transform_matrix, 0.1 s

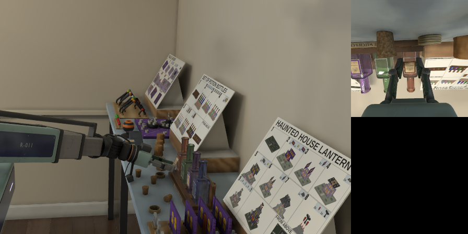R 650 491 858, 94 0 -34, 0 100 0, 32. Base. Camera 315 -989 1429, 22 94 -25, 98 -21 5
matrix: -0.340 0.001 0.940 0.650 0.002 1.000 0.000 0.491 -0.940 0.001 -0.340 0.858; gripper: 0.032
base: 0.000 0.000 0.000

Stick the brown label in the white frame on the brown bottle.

matrix: -0.340 -0.002 0.941 0.658 0.001 1.000 0.002 0.492 -0.941 0.001 -0.340 0.855; gripper: 0.030
